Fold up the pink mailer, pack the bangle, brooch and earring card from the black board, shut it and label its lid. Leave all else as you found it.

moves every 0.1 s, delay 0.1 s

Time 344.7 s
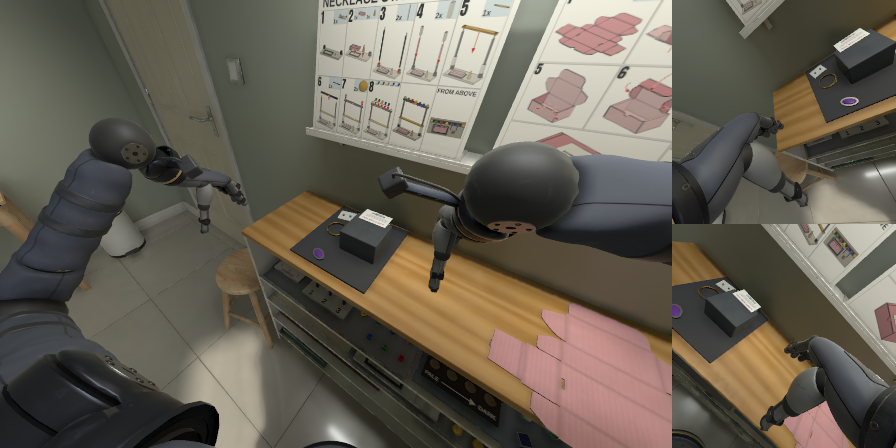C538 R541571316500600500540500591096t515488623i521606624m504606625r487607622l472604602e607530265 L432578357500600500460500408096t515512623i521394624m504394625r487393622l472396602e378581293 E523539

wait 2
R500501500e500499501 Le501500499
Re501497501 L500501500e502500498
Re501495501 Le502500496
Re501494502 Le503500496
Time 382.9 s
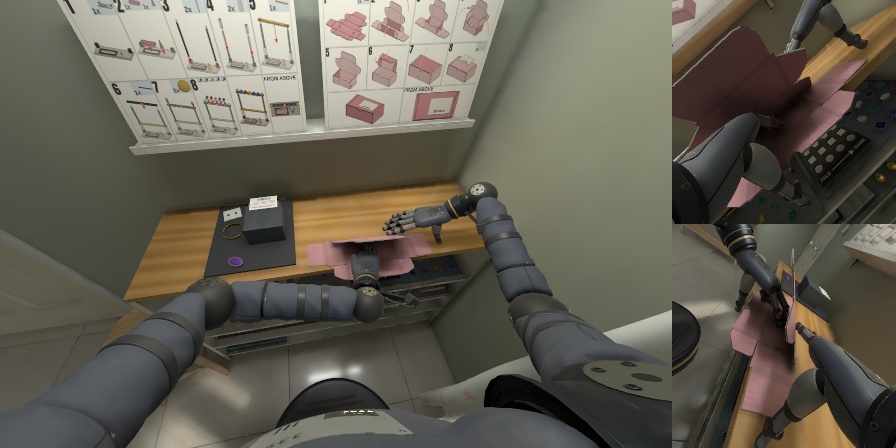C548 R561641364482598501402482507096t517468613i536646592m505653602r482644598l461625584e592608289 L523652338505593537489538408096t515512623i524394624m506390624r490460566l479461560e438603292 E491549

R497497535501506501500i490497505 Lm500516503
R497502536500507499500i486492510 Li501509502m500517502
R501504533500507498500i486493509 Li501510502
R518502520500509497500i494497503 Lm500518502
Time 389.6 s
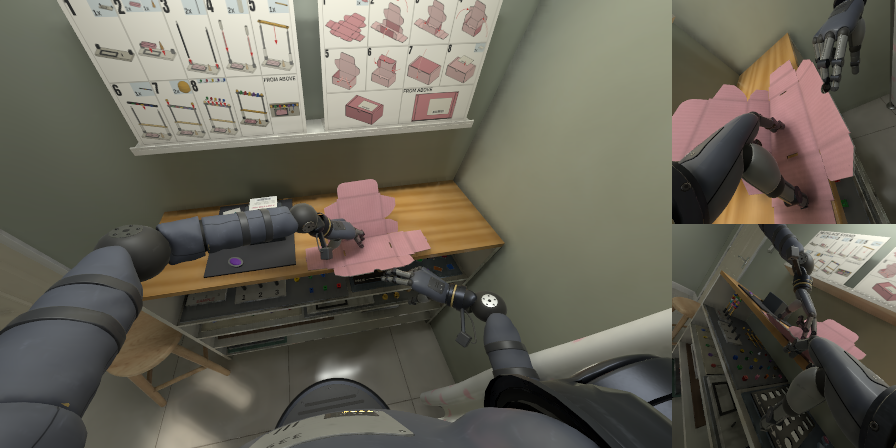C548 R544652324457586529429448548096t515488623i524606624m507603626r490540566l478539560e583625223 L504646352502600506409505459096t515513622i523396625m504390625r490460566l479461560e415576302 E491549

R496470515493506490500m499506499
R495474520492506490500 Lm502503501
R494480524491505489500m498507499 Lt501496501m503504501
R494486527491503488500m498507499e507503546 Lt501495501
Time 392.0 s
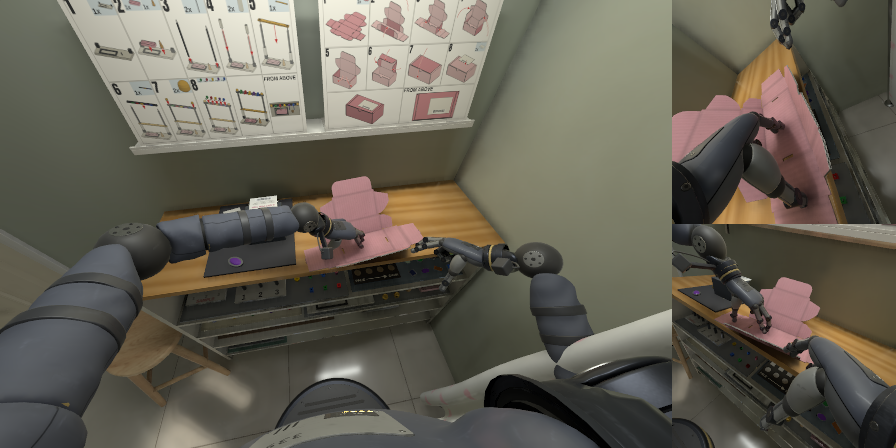C548 R562631329448585491463487592096t515488623i524606624m506607625r490540566l478539560e599619237 L504646351500600508408503461096t514513622i523396625m506394625r490460566l479461560e415575303 E491549

R514504518491512512500 L499511496511499503500
R511505519492512512500 L499511496511499503500
R506507520493513512500 L499511497507499501500t505495502e497508496
R502509522495514512500 Lt506495502
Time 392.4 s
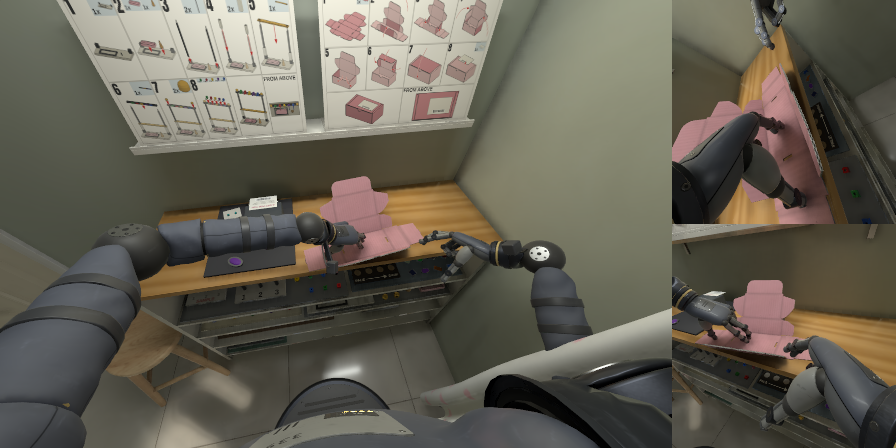C548 R566633336431572492482493598096t515488623i524606624m506607625r490540566l478539560e597621241 L504646351494597522408503460096t513513622i523395625m505395626r490460566l479461560e415576302 E491549

R498512522496514512500 Li501498499
R496513522497514512500e477513505 Lt508495501
R495514521497514511500e476513505 Li502497499m501500500
R496513519496514511500 Li502496499
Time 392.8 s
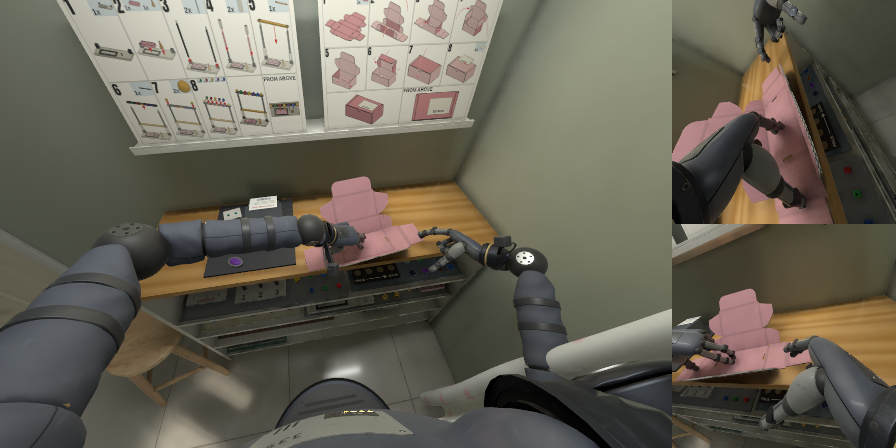C548 R565637346419558505504497600096t515488623i524606624m506607625r490540566l478539560e588626243 L504646351494597522408503460096t513513622i523396625m506395626r490460566l479461560e415576302 E491549

R497508512498509507500 Lt509496501m501500500
Lt508496501i501498499m501500500
R500501502
Lm501499500
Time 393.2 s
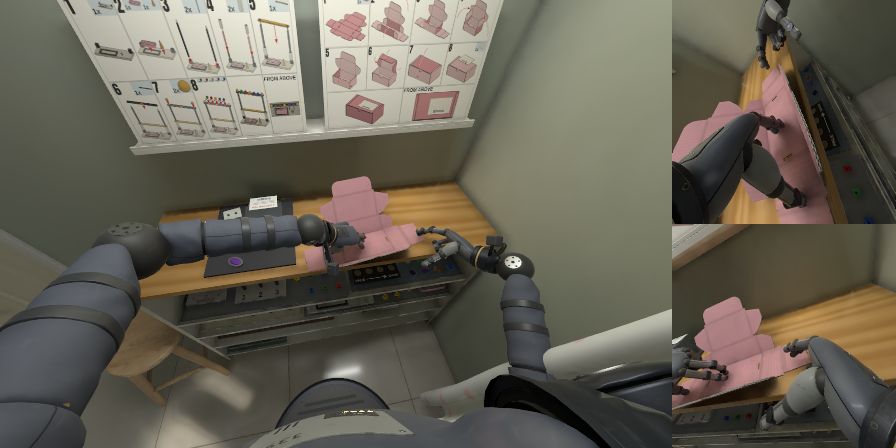C548 R564639349416553510512499599096t515488623i524606624m506607625r490540566l478539560e584628244 L504646351493597522408503460096t513512622i524393624m506395626r490460566l479461560e415575303 E491549

hold
R501501501 L499510499t507495501
hold
R500501501 Li500501500m500498499
hold
R500501501499500500500 Lt506495501
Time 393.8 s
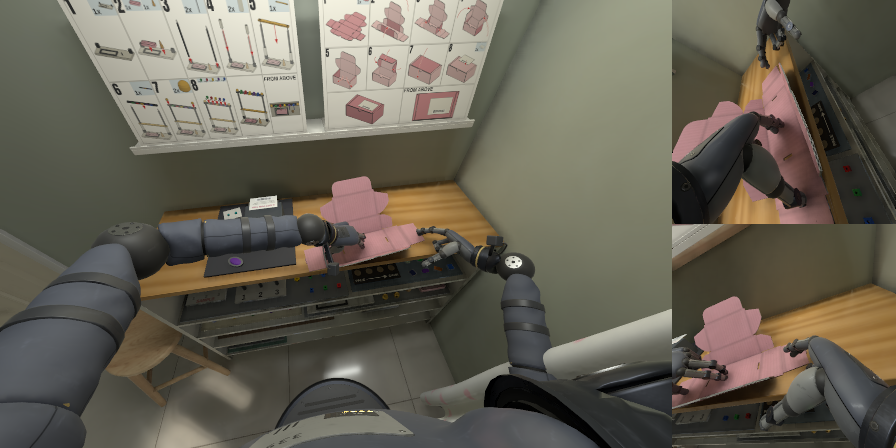C548 R564639349416553510512499599096t515488623i524606624m506607625r490540566l478539560e585627244 L504646351493597522408502460096t513512622i524393623m506394625r490460566l479461560e415575303 E491549

Lm500500501
Li500502501m500501501
hold
R499501502 Li500504501m500501500
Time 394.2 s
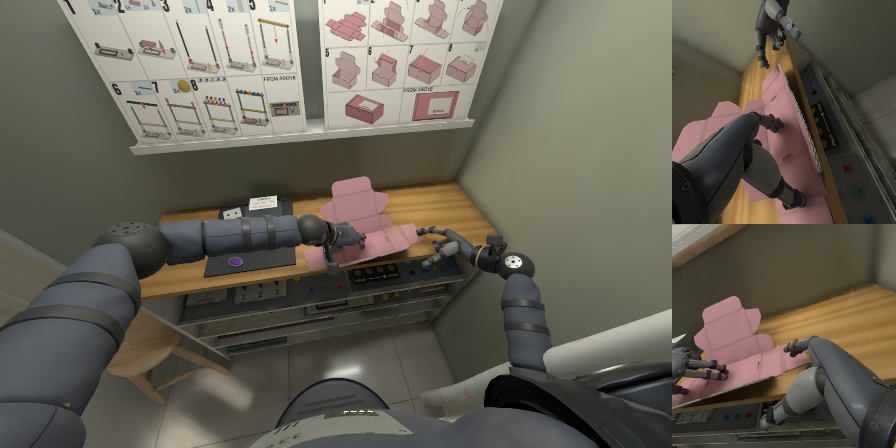C548 R564639349416553510512500599096t515488623i524606624m506607625r490540566l478539560e585627244 L504646351493597522408502460096t513512622i524393623m506393625r490460566l479461560e415575303 E491549

Li499505502
Li499506502m500501500
Lt507495502i499507502m500501500
L498510500i500508502
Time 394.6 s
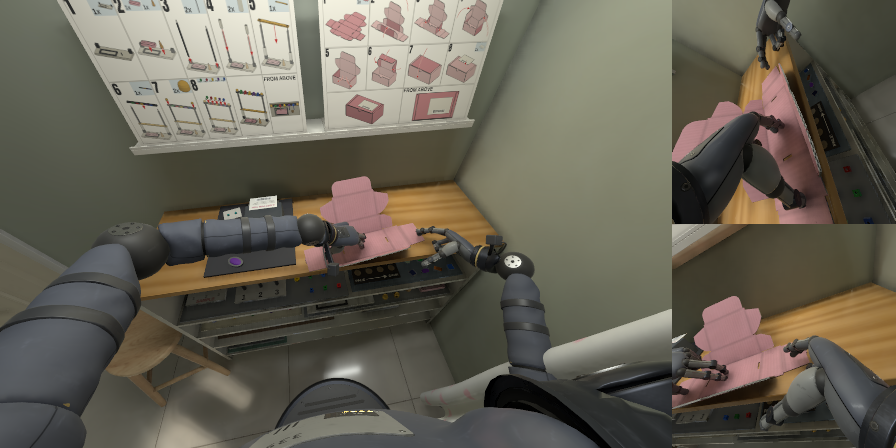C548 R564639349416553510512500599096t515488623i524606624m506607625r490540566l478539560e585627244 L505646351493597522408503460096t513513621i523395624m506394625r490460566l479461560e415575302 E491549

Li500508502
Li500508502
Li500509502
Li500510502
Lt507495501i500511503
Li500511503
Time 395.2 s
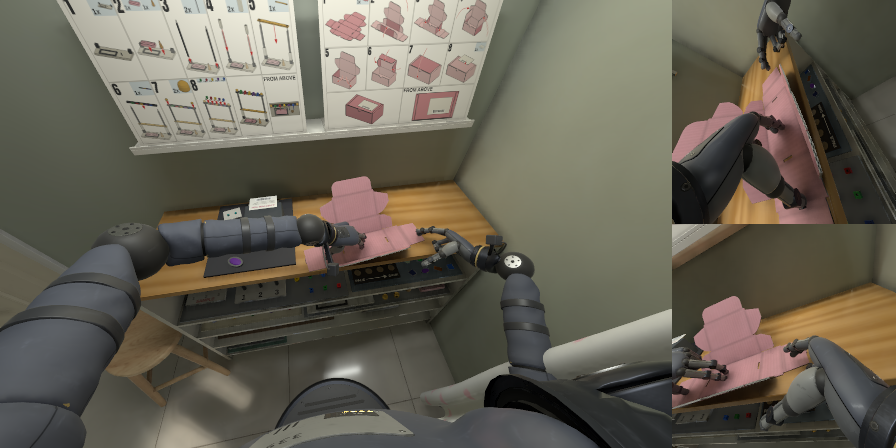C548 R564639349416553510512500599096t515488623i524606624m506607625r490540566l478539560e584627244 L505646351494597522408504461096t513514622i523398625m506394625r490460566l479461560e415576302 E491549

hold
hold
Lt506495501
hold
hold
hold
Li501509502
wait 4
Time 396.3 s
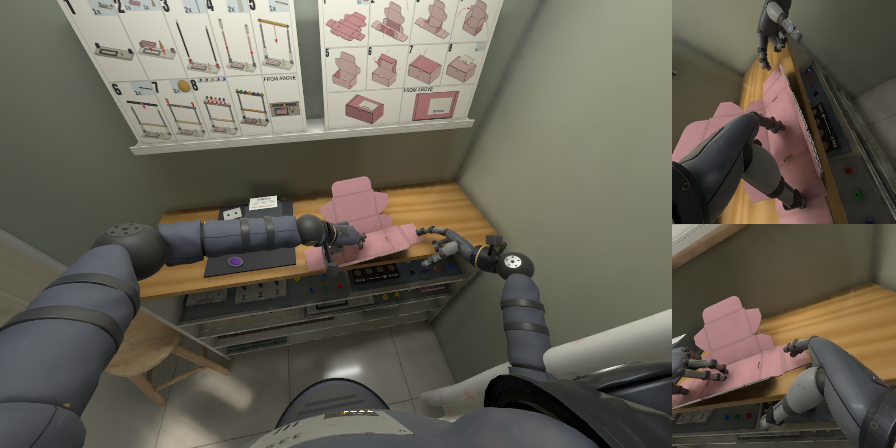C548 R564639349416553510512500599096t515488623i524606624m506607625r490540566l478539560e585627244 L505646351494597522408504460096t513513621i524399626m506394625r490460566l479461560e415576302 E491549

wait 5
Li501508502
hold
hold
hold
hold
Li500507501
hold
hold
hold
hold
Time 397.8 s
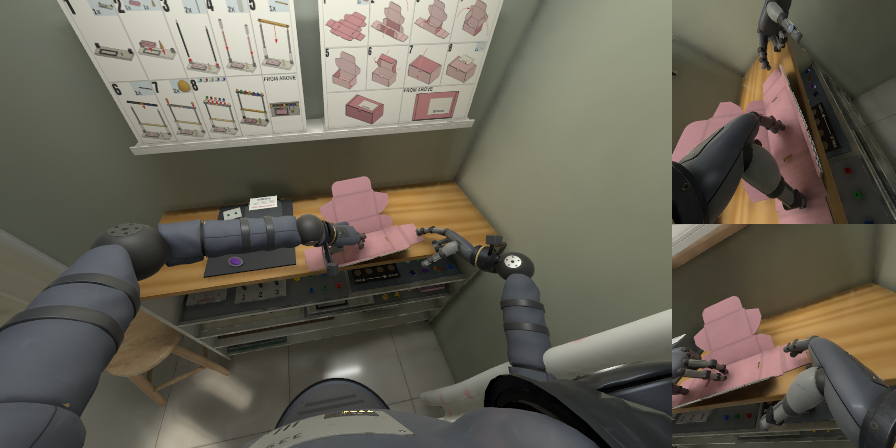C548 R564639349416553510512500599096t515488623i524606624m506607625r490540566l478539560e585627244 L505646351495597523408504460096t513513621i523399625m506394625r490460566l479461560e415576302 E491549

Li501509502
hold
Li500510502
hold
hold
hold
hold
hold
hold
hold
Li501510502
hold
hold
hold
L498511499
hold
hold
hold
hold
hold
hold
hold
hold
hold
hold
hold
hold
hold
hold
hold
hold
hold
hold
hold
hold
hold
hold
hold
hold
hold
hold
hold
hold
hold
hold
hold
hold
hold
Li500510502
hold
hold
hold
hold
hold
hold
hold
hold
hold
hold
hold
hold
hold
hold
hold
hold
Li501510502
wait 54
Li500510502
hold
hold
hold
hold
hold
hold
hold
hold
hold
hold
hold
hold
Li501510502
hold
hold
hold
hold
hold
hold
hold
hold
hold
hold
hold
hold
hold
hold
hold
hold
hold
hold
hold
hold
R493503509500497500500 L498512499499499501500
R486505518500493500500 L498512500499499502500
R483506522500492500500 L498513500
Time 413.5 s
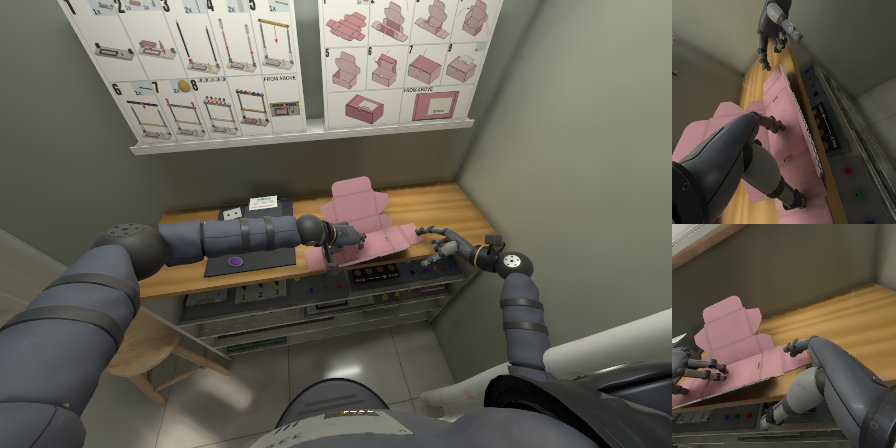C548 R561640352415553506507500600096t515488623i524606624m506607625r490540566l478539560e585627249 L505646351494597522408504460096t514512622i523399625m506394625r490460566l479461560e415576303 E491549

R484506522500494500500 L498513500
R486504526 Li501509502
R490502532
R491501535500502500500
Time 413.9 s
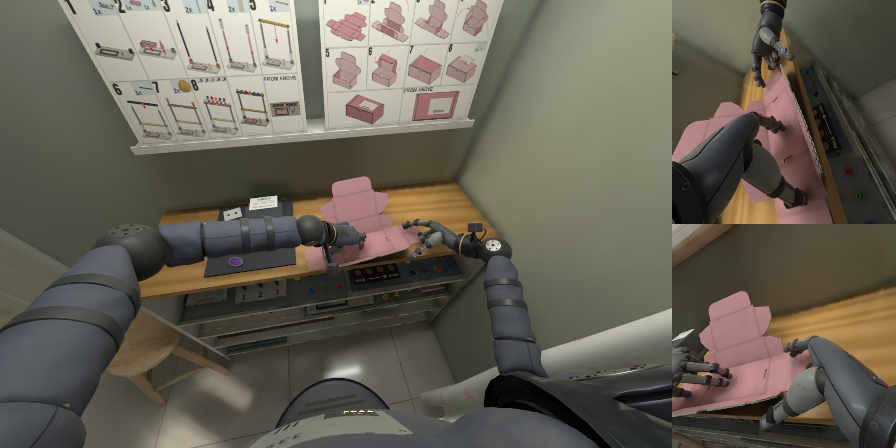C548 R555641361415553501501500600096t515488623i524606624m506607625r490540566l478539560e583626261 L505646351495597523408505460096t515511622i523400626m506394625r490460566l479461560e415576302 E491549

R490501534500503500500
R489502526
R488502518t500503501
R487502509t500504501
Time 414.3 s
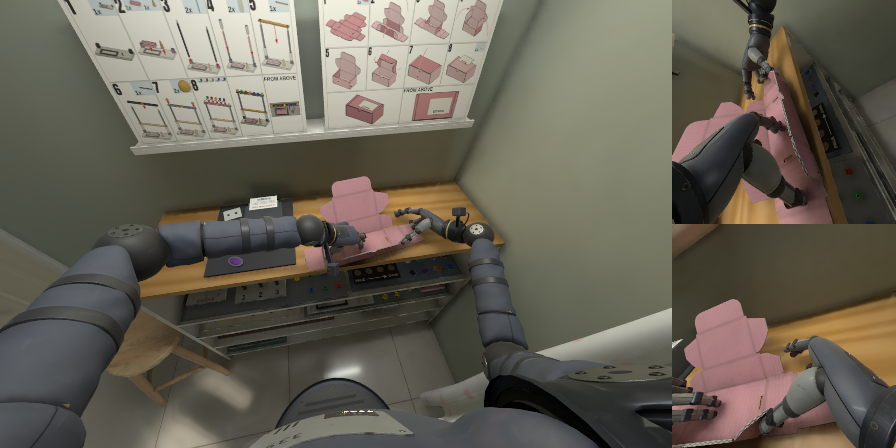C548 R551641373415553503503500600096t515485622i524606624m506607625r490540566l478539560e580625271 L505646351495597523408505460096t515511622i523400626m506394625r490460566l479461560e415576302 E491549

R485501501t501505502
R483502495t501505502
R482502491499499500500t501504502
R482502484499498500500
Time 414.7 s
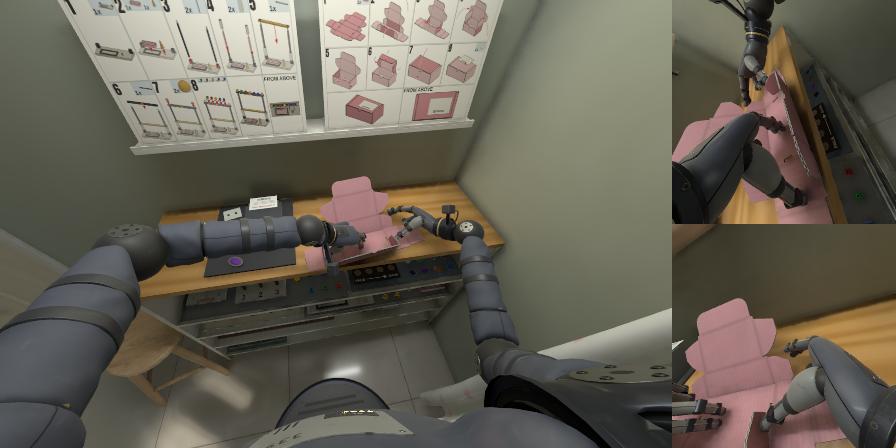C548 R543641372415553502502500600096t515490624i524606624m506607625r490540566l478539560e577626268 L505646351495597523408505460096t515511622i523400626m506394625r490460566l479461560e415576302 E491549

R485502479500498500500t501501500
R491502484500498500500t501499500
R498503494499498500500i500493503 Li501508502
R514504506499494500500t501496499i500490504
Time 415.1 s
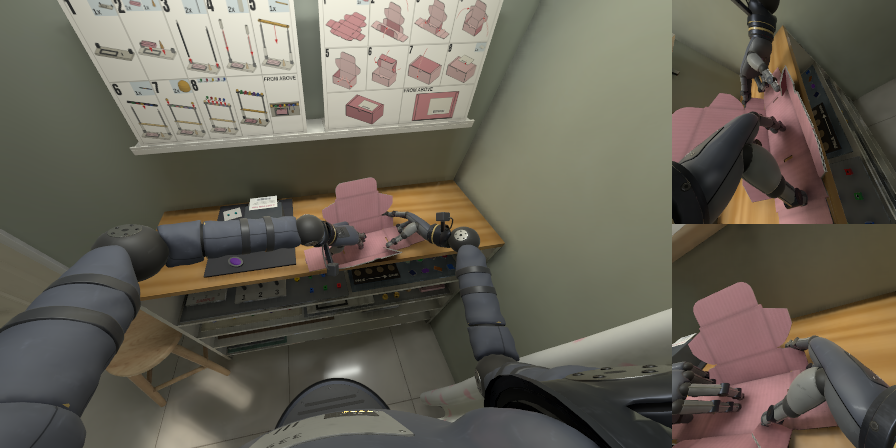C548 R540640366415553502502499600096t515492624i524613621m506607625r490540566l478539560e577628263 L505646351495597523408505460096t515512622i523400626m506394625r490460566l479461560e414576302 E491549

R531504515499489500500i500488505
R533502520499485500500t500497499i498490504
R525499522499483500500t499498499
R516499521499482500500t499499500i500502500
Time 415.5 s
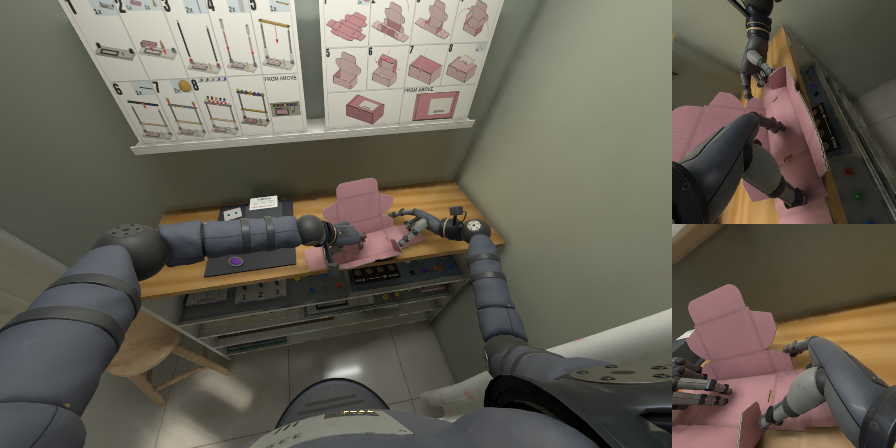C548 R551641372417553484481500598096t516488623i523601626m506607625r490540566l478539560e584619279 L505646351495597523408505460096t515511622i523400626m506394625r490460566l479461560e414576302 E491549

R510499519500482499500i500504499 Li501507501
R496502512500484499500
R483505502500486500500i500502499
R489505488500490500500
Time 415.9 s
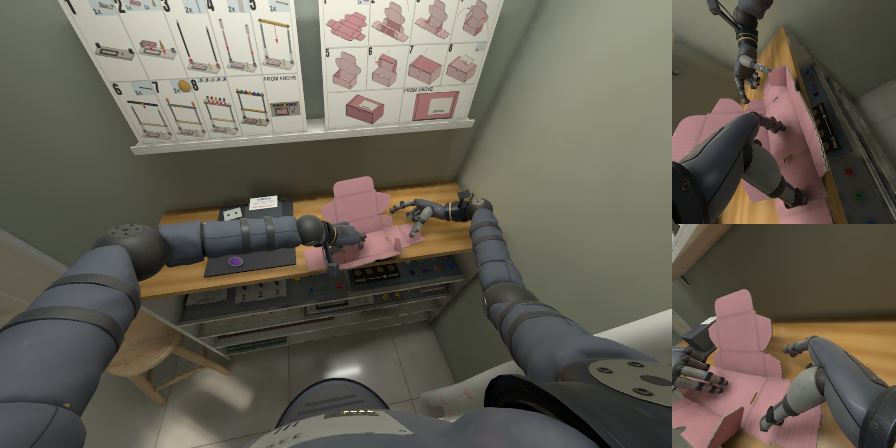C548 R550641376423553464457500590096t515487623i523605625m506607625r490540566l478539559e582608296 L505646351495597523408505460096t515511622i523400626m506394625r490460566l479461560e415576302 E491549

R503502477500495500500
R512502471499497500500i500501500
R511502471499496500500 Li501508502
R505502478i500497501 Li500509502
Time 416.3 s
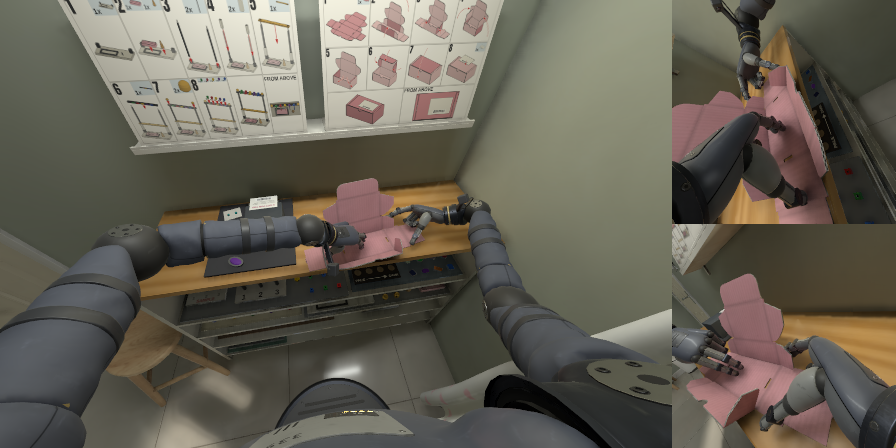C548 R553641365426553459452500587096t515488623i524609623m506607625r490540566l478539559e586613287 L505646351495597523408505460096t515511622i523400626m506394625r490460566l479461560e415576302 E491549

R499502485500497500500i500495502
R493502490499497500500i501494502
R488502493499497500500i502491503
R483502496500497500500i502491503
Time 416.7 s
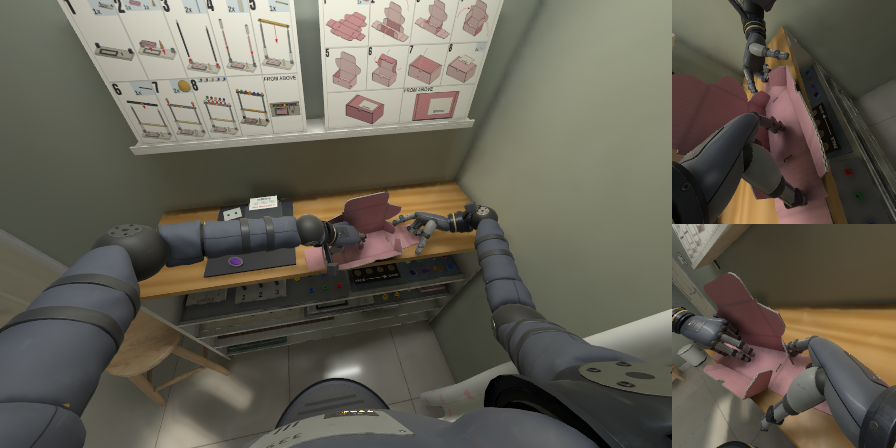C548 R551641359427553457449500586096t515487623i523610623m506607625r490540566l478539559e587616282 L505646351495597523408505460096t515511622i523400626m506394625r490460566l479461560e414576302 E491549

R479502500500496500500i502491503
R475502510 L498512500498499503500
R476501518 Li501508502
R483501514i500502499
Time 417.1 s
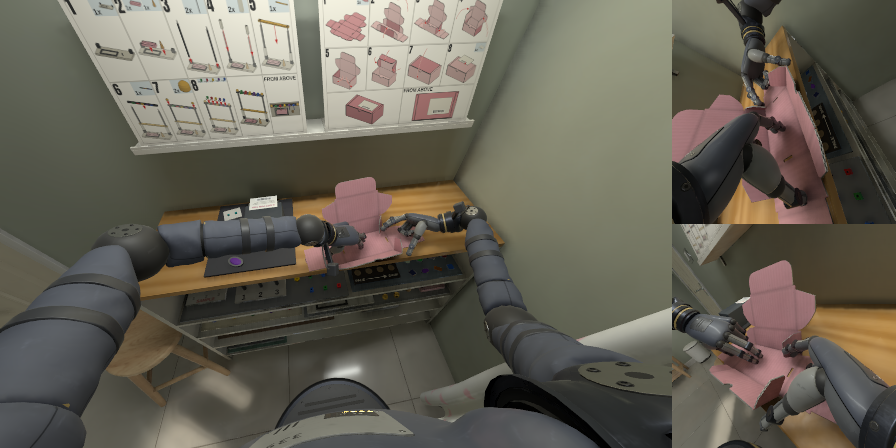C548 R543641360429553454446500584096t515487623i524601626m506605625r490540566l478539559e582616286 L505646351495597522408505460096t515511622i523400626m506394625r490460566l479461560e415576303 E491549

R495501506i499504499m501502500
R510502504t500503501i499505499
R523502506500501501500m500502500
R530502508499502500500 Li501507501
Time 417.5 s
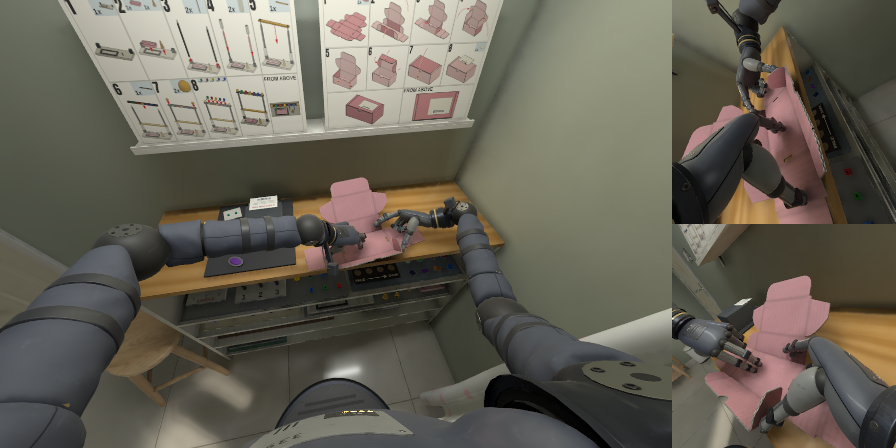C548 R543641363429553454446500584096t515487623i524606624m507606625r490540566l478539559e583614288 L505646351495597522408504460096t515511622i523400626m506394625r490460566l479461560e415576303 E491549

R529502510
R514503521500500500500 Li501506501
R498504530500498500500
R486504527500497500500
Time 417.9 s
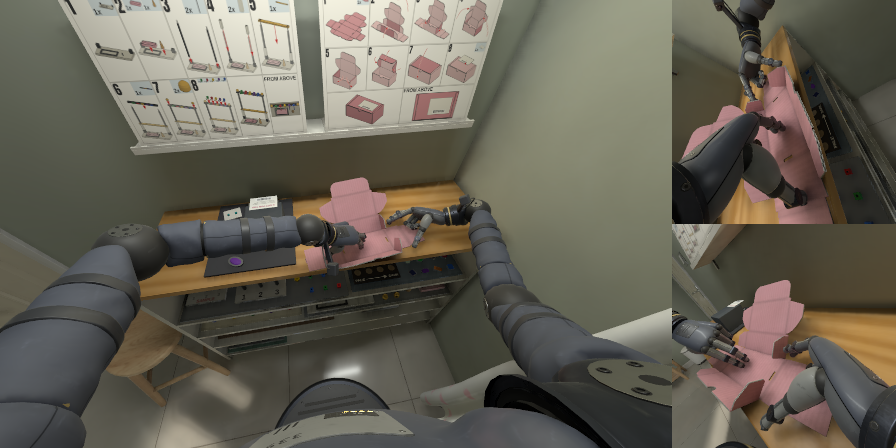C548 R551642371429553454446500584096t515488623i524605625m506607625r490540566l478539559e582606299 L505646351495597522408505460096t515511622i523400626m506394625r490460566l479461560e415576302 E491549

R482503518t500499500 Li501507502
R479504506
R480503498 Li501508502
R486503495
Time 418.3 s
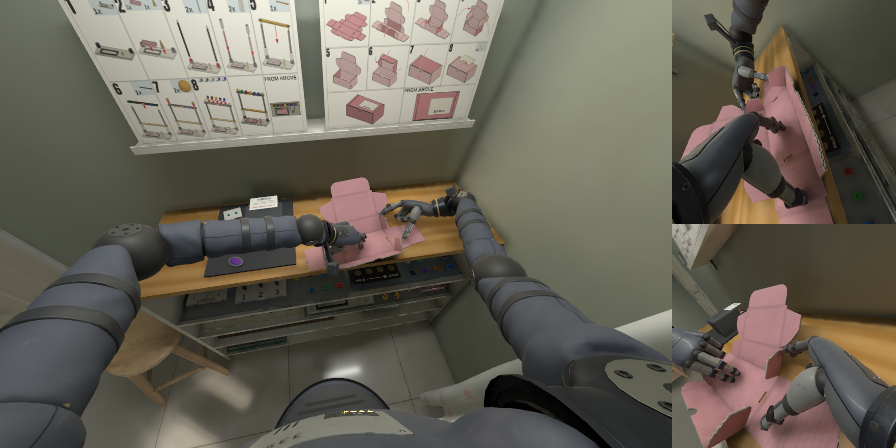C548 R543642374429553453445500583096t515488623i523605625m506607625r490540566l478539559e578605302 L505646351495597522408504460096t516511622i523400626m506394625r490460566l479461560e415576302 E491549

R496502495 Li501507501
R502503489502500501500i501501500
R505504482504499503500 Li501506501
R506505479504499503500
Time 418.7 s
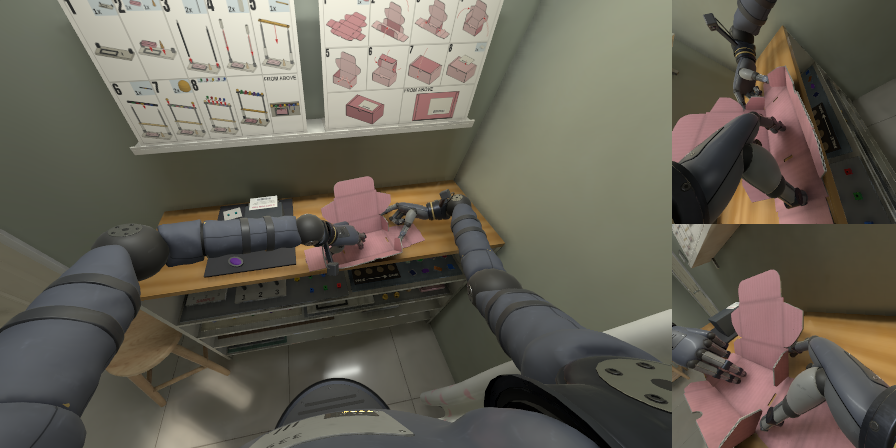C548 R542643370429553454445497583096t515487623i523607624m506607625r490540566l478539559e579611295 L505646351495597522408504460096t516511622i523400626m506394625r490460566l479461560e415576302 E491549

R506504480504501503500
R501504486502505502500 Li501507502
R497504492500510501500i500497501 Li501508502
R494503494500512501500i501494502
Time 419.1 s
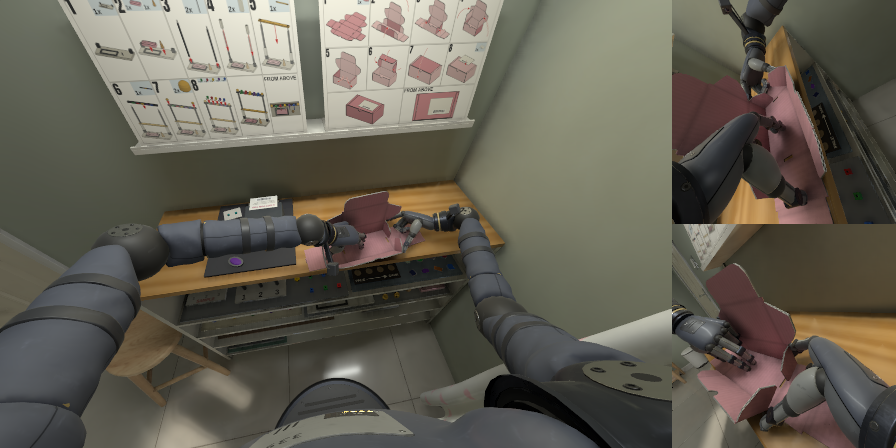C548 R543643363425553461450491586096t515487623i523611622m506607625r490540566l479539559e581618283 L505646351495597522408505460096t515511622i524400626m506394625r490460566l479461560e415576302 E491549

R493503494500513500500i501493503
R493503494499513500500i501492503
R492502494499512501500t502502501i501491504 Li500507501
R491500498497507500500t504504502i501489504
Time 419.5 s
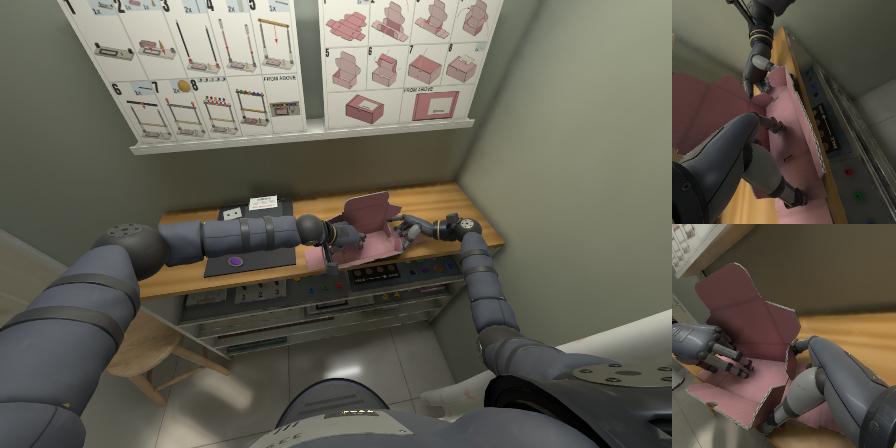C548 R541643361418553479470491595096t511484621i523611622m506607625r490540566l479539559e579625271 L505646351496597522408505461096t515511622i525400626m506394625r490460566l479461560e414576302 E491549

R492498502494502499500t506505502i501488504l501499500 Li499506501
R493499503t507506503i501489504l501500500
Li500507502
Rt507506502i502495501 Li500508502
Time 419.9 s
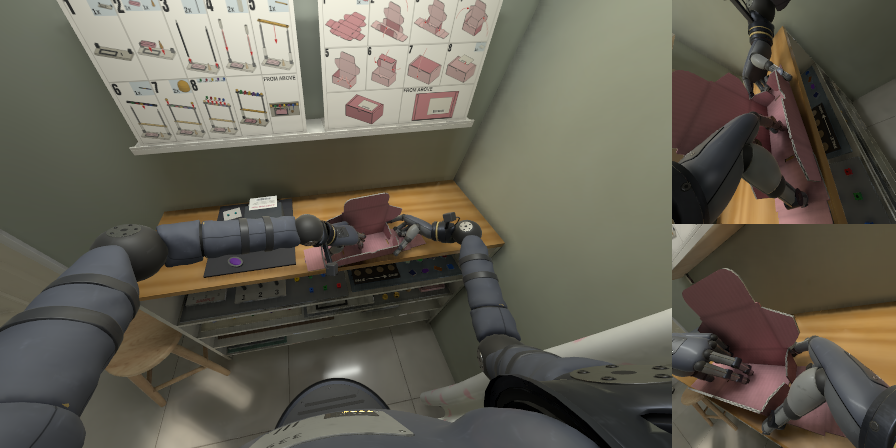C548 R540642362418553478472496596096t512485622i523602625m506607625r490540566l479539560e579624271 L504646351495597522408505460096t516513622i523400626m506394625r490460566l479461560e414576302 E491549

Rt507507503i502497501 L499512499i501509502
Rt507507503i502498501
Rt507508503i501499500
Rt507507503
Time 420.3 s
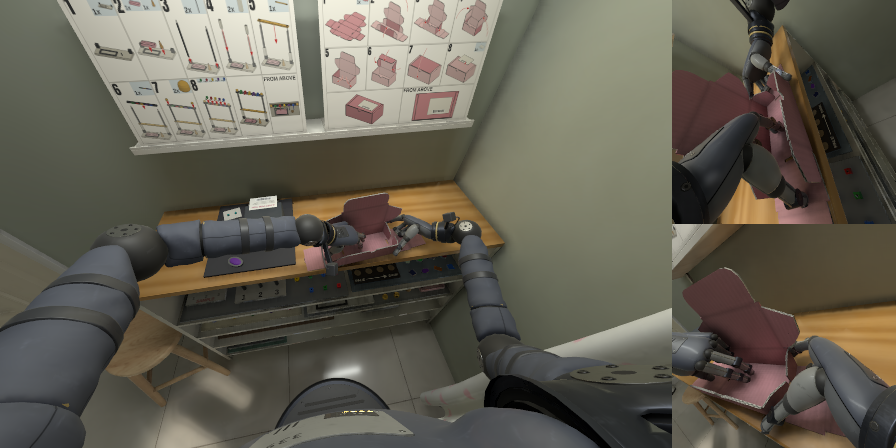C548 R540643362418553478471496596096t514487623i524604625m506607625r490540566l479539560e579624272 L504646351495597522408505460096t516513622i522400626m506394625r490460566l479461560e414576302 E491549

Rt507507502i501498500 Lt503495501i502509502
hold
Ri501500500
Ri501501500 Li503509502
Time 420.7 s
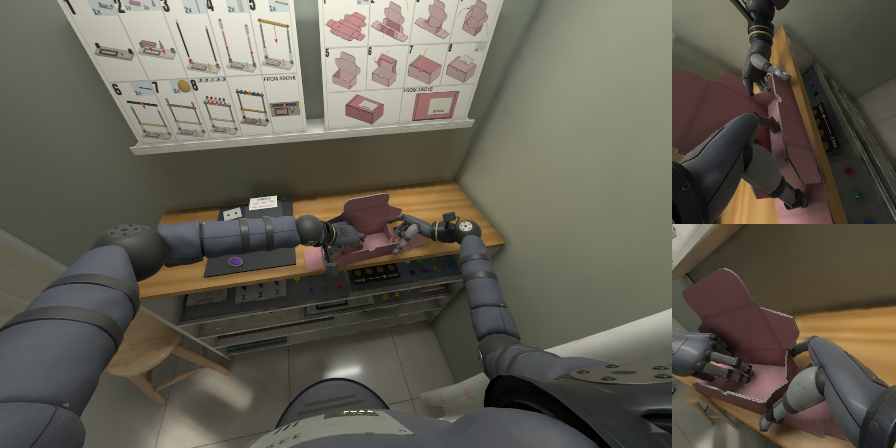C548 R540642362418553478472496596096t516487622i524602625m506607625r490540566l479539560e579624272 L504646351495597522408505460096t516513622i522400626m506394625r490460566l479461560e414576302 E491549

Rt505506502i501502499
Rt504506502
Ri501501500
Rt502503501
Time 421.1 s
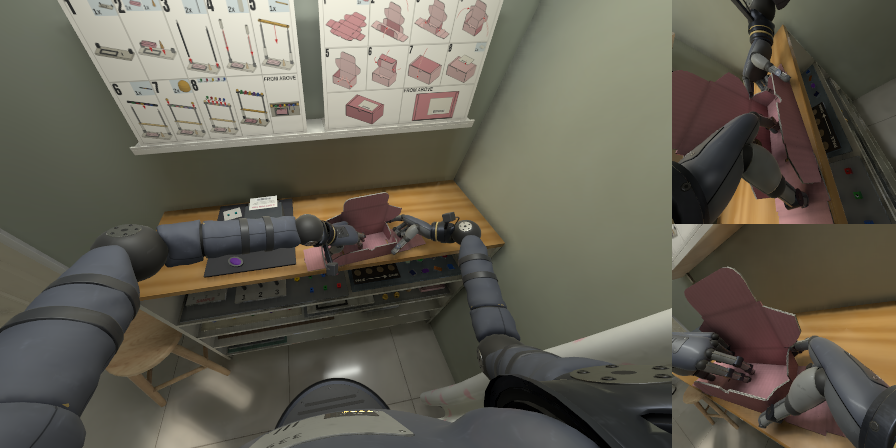C548 R539643362418553477471496596096t518490624i524605624m506607625r490540566l479539560e579625272 L504646351495597522409505460096t516513622i523399626m506394625r490460566l479461560e414576302 E491549

hold
R498501502t502502500i500498500 L500512499499500503500i503509502
Rt502502500i500498501
Rt501501500
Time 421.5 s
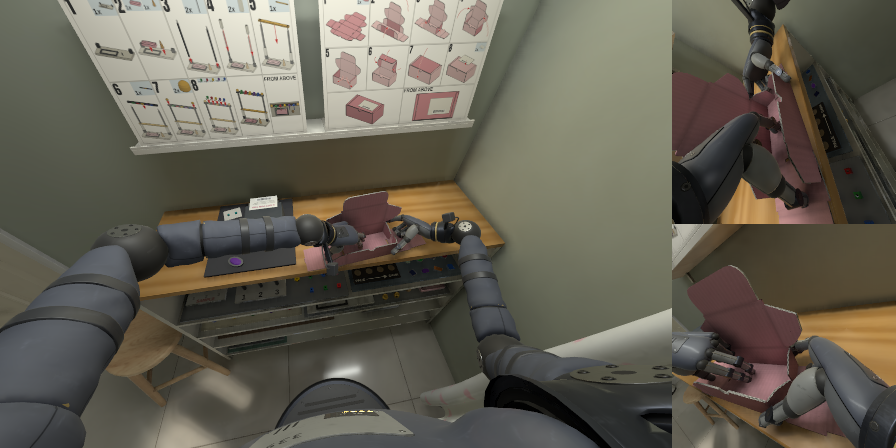C548 R539643361418553477471496596096t518490623i524606624m506607625r490540566l479539560e579625271 L504646351495597523409505460096t516513622i523400626m506394625r490460566l479461560e415576302 E491549

hold
Rt500501501i500497501 Lt502495501
hold
Rt500502501i500497501
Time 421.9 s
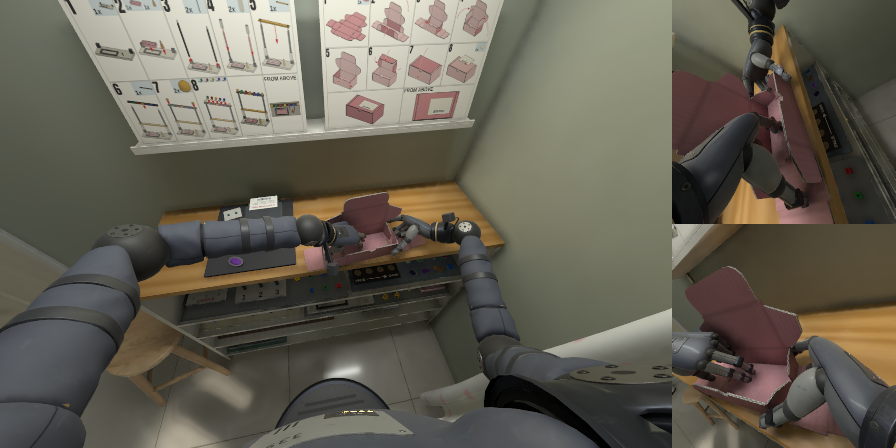C548 R539642362418553478472496596096t517488623i524606624m506607625r490540566l479539560e579625271 L505646351495597523409505460096t516513622i523400626m506394625r490460566l479461560e415576302 E491549

hold
Ll500500499
Li503508502
Rt500504501 Lt501495501
hold
R498502502t500504501 Li504508501
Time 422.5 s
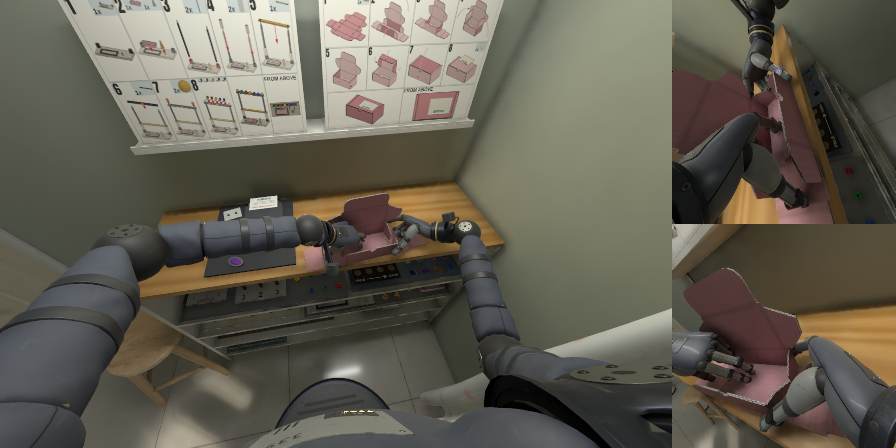C548 R539642362418553478471496596096t516487623i524606624m506607625r490540566l479539560e580625272 L505646351495597523409505460096t516513622i523400626m506394625r490460566l479461559e415576302 E491549

Rt500504501 L499512499i504507501
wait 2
Li503508502l500500501
Li503509502
hold
Li503510502l501500500
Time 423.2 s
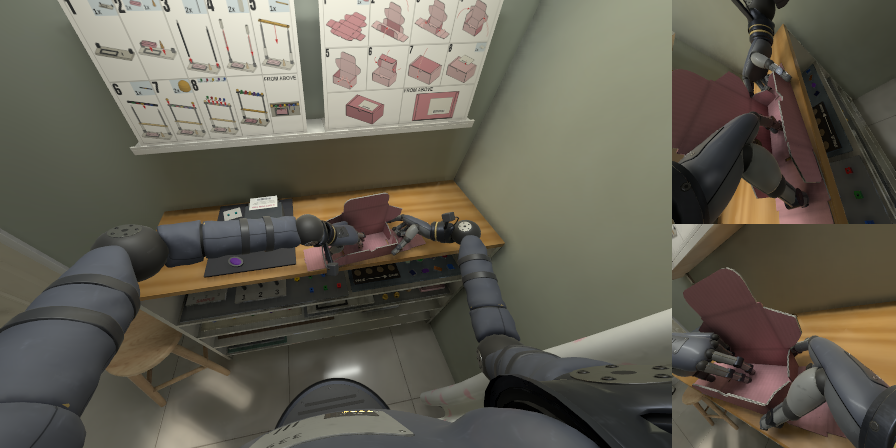C548 R539642362418553478472496596096t515488623i524605624m506607625r490540566l479539560e579625271 L504646351495597523409505460096t516513622i523399625m506394625r490460566l479461560e414576302 E491549

Rt500503500 Lt500495501
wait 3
Rt500503500i500499500
hold
Ll499500500
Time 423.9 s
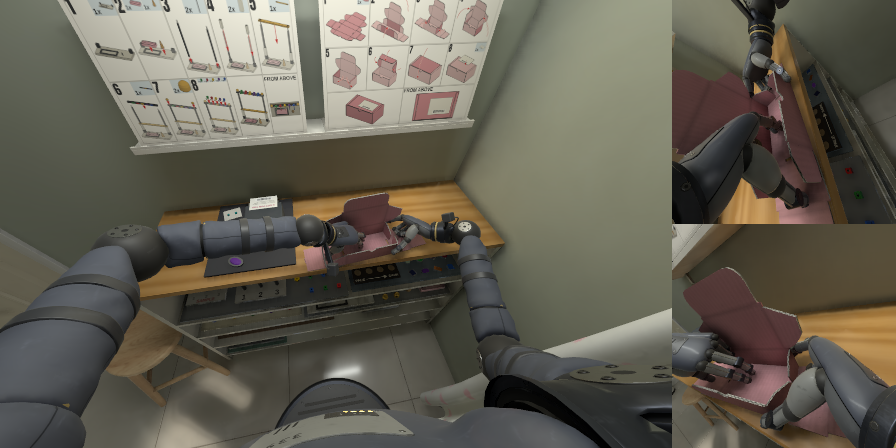C548 R539642362418553478472496596096t516490622i523606624m506607625r490540566l479539560e579625271 L504646351495597523409505459096t516513622i523399625m506394625r490460566l479461560e415576302 E491549

Rt500503501 Lt500495501
Ri501499500
Lt499495501
hold
Ri501500500
hold
hold
Ri501500500
hold
Rt499503500
Lt499495501
hold
Lt498495501
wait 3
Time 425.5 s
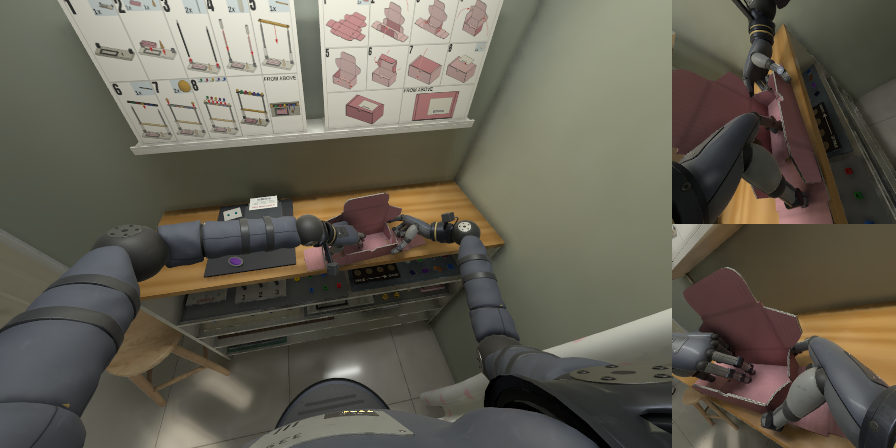C548 R539642362418553478472496596096t515491622i524606624m506607625r490540566l479539560e579625271 L504646351495597523409505459096t516513622i523399626m506394625r490460566l478461560e414576302 E491549

hold
hold
hold
hold
Ri501499500
hold
Lt498494501
hold
Lt497494501
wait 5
Ri501500499
Ri501501499
hold
Ri501502499 Lt497494501
Lt496494501
Ri501502498
Ri501503498
hold
Ri501503498
hold
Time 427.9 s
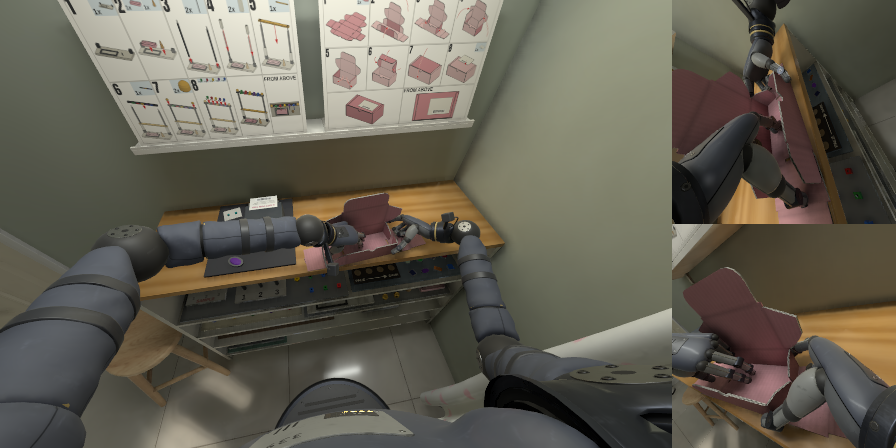C548 R539642362418553478472496596096t515490622i524607624m506607625r490540566l479539560e579625272 L504646351495597523409505459096t515513622i523399626m506394625r490460566l478461560e414576302 E491549

Ri501503498
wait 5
Lt496494501
hold
Ri500503498
hold
hold
Rt500503501
hold
Ri501503498
Rt500503501 Lt495494501
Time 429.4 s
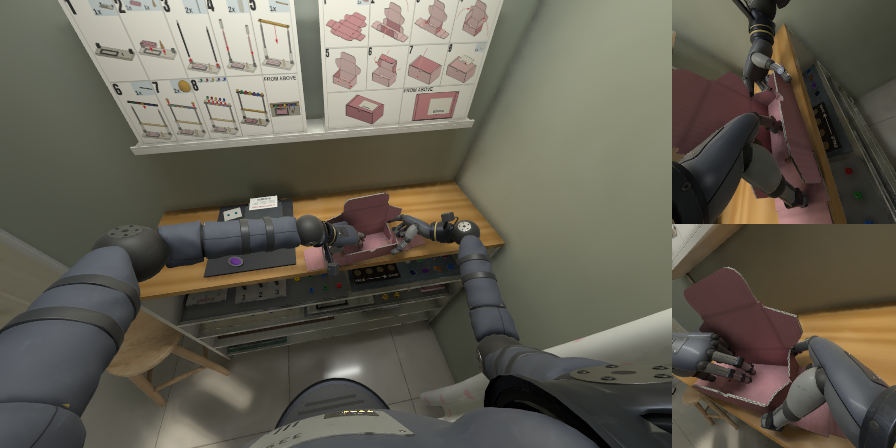C548 R539642362418553478471496596096t515490622i524608624m506607625r490540566l479539560e579625272 L504646351495597523409505459096t515513622i523399626m506394625r490460566l478461560e414576302 E491549

Ri501504498
L499512499
hold
Ri501503498 Lt496494501
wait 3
Ri502503498
hold
Ri501503498
Ri501503498
Ri501502498
hold
hold
Ri500502498
Lt497494501
Rt500509503i499500500m500495500
R499501501499501499500t500508502i500498501m500488500
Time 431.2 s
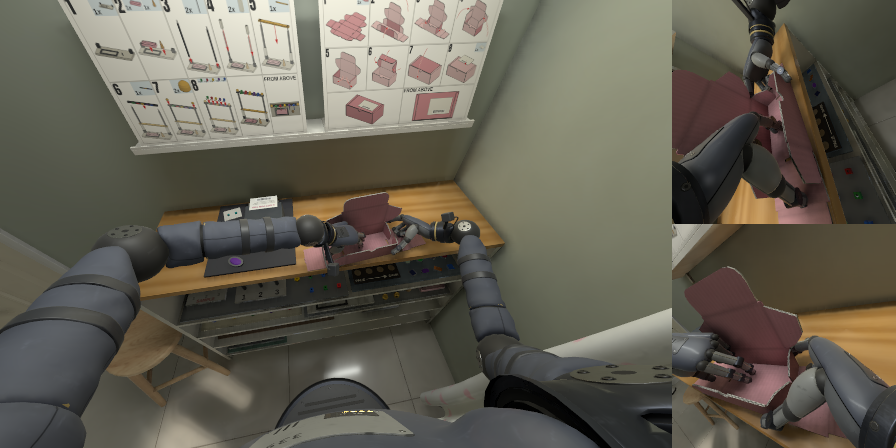C548 R539642362418553478471496596096t515490623i524608623m506606625r490540566l479539560e579625272 L504646351495597523409505459096t515513622i523399625m506394625r490460566l478461560e414576302 E491549

R498501500498502499500t500507502m500488500
R498501499497502500500t500505501m500494500
R498500499498502500500t502514502i500493502m500499500r500500499l500500499
R498501499t503526503i500487504m500493501r500500497l500500497
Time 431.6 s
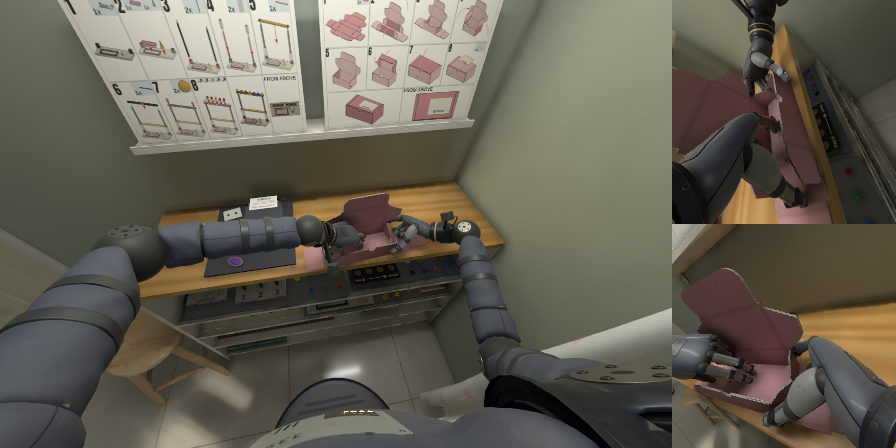C548 R538642361418553479474499597092t513495624i523605624m506599625r490540566l479539559e580625270 L504646351495597523409505459096t515513622i523399626m506394625r490460566l478461560e414576302 E491549

R498501500499501500500t505534501i499483504m500487500
Rm500486500r500500497
Rt505533500i499483504m500485500r500500497l501501498
Rm499484500l501501498
Rt506532500r500500497l501501498
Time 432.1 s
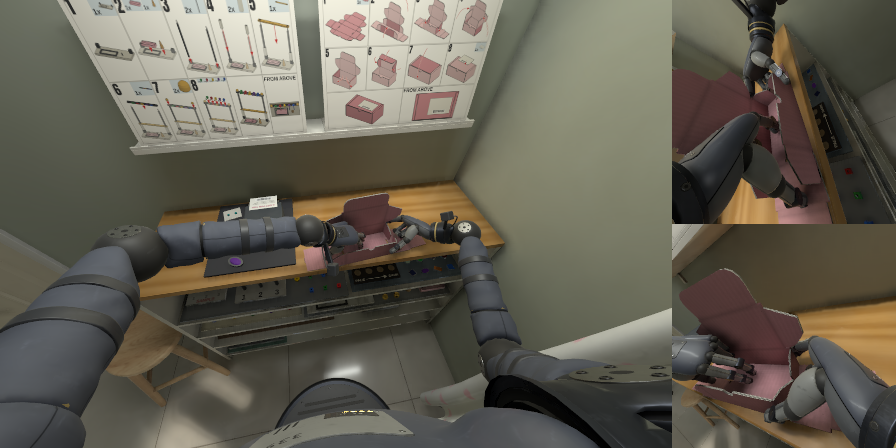C548 R538642361418553479475500597089t513497624i523604625m506598625r490540561l479540555e580625270 L504646351495597523409505459096t515513622i523399626m506394625r490460566l478461560e414576302 E491549

Rr500500497l500500498
hold
Rr500501497l500500498
hold
hold
Rt507533500m500485500r500501499l500501499
hold
hold
Rt507533500r499501499l500501499
Lt498494501
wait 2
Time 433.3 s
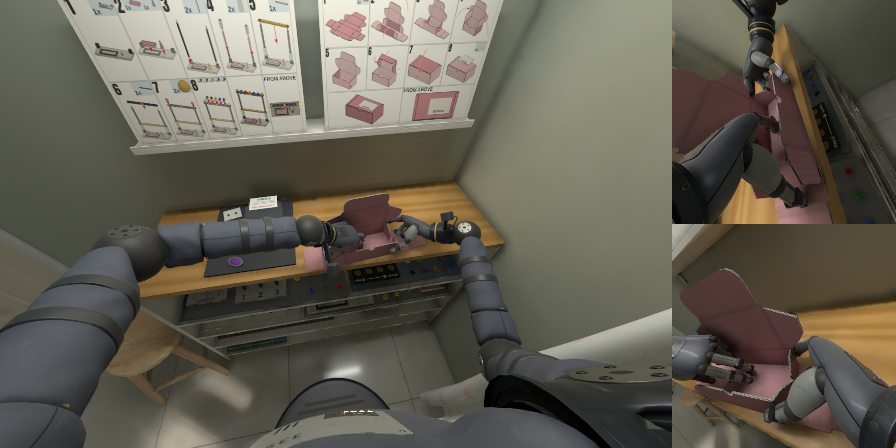C548 R539642361418553479475499597090t513496624i523605625m506597626r490543556l478542551e579625270 L504646351495597523409505459096t515513622i523399626m506394625r490460566l478461560e414576302 E491549

hold
hold
hold
Rt508533500i499485504m499485500r500501500
hold
Li504510502
hold
hold
hold
hold
hold
hold
hold
hold
Rt509534500m499487500
Li503509502
hold
hold
hold
hold
hold
hold
hold
hold
hold
Li502509502
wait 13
Li503509502
hold
hold
hold
hold
hold
Lt499494502
hold
Li503509502
Lt499494501
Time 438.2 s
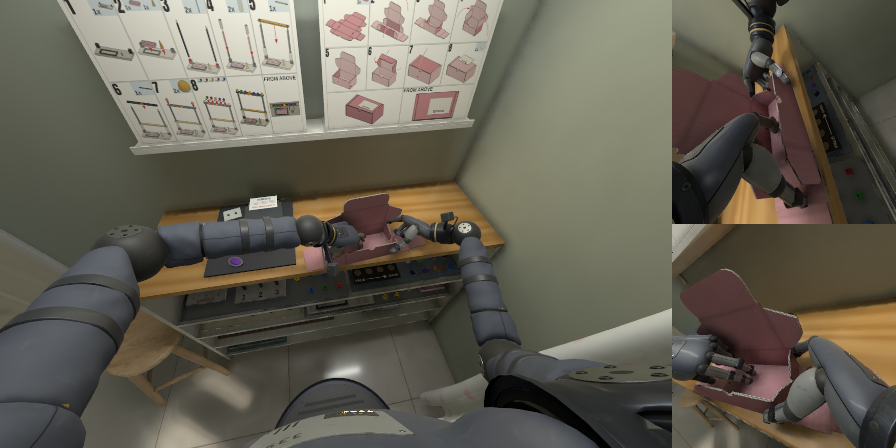C548 R538642361418553479475499597090t514495624i522605625m506597626r490543556l478542551e579625269 L505646351495597523409505459096t515514622i523401626m506394625r490460566l478461560e414576302 E491549

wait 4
Li503508502
hold
hold
hold
Li503507501
Li503506501
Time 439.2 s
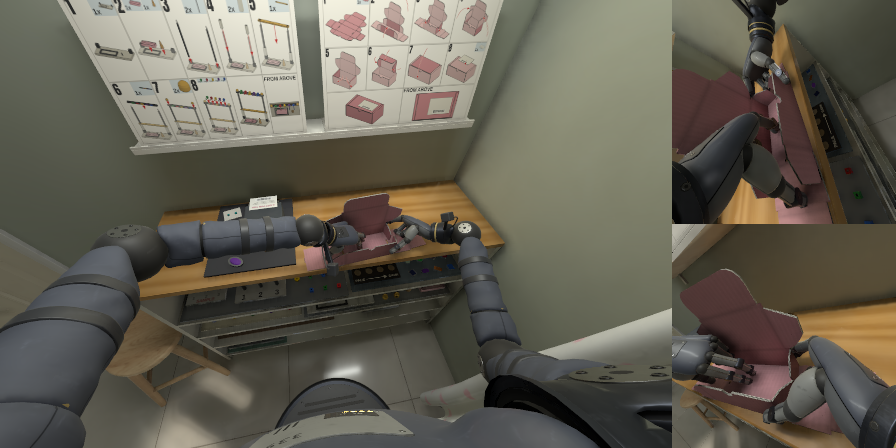C548 R539642361418553480475499597090t514495624i522605625m505597626r490543556l478542551e579625270 L504646351495597523409505459096t515513622i523400626m506394625r490460566l478461560e414576302 E491549

hold
Li504506501
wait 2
Li503507502
Li503508502
Lt500495501
Li503509502
Rt510535500i500485504 L499511499
R498503500 L499503499
R498504500 L499493498
